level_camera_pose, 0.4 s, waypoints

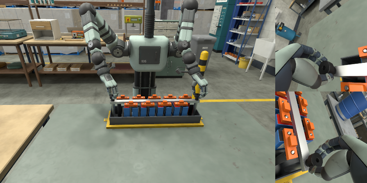R -124 410 716, 0 100 0, 63 0 -78, 24, tips 10 20 104, 19 57 105, 5 56 105, -9 36 47. L 330 412 741, 0 100 -1, -64 1 77, 24, tips 12 -21 104, 20 -58 105, 5 -58 105, -9 -36 47. Base. Camera 572, 1 47 88, 100 -2 0
R469603429500600500563500422024t500500500i500500500m500500500r500500500 L583603435500600499436501577024t500500500i500500500m500500500r500500500 B500500500

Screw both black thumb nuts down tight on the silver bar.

R470603430500600499490499400009t505525492i498487496m500489496 L583603436500600499509501600010t501478493i498513497m499513494
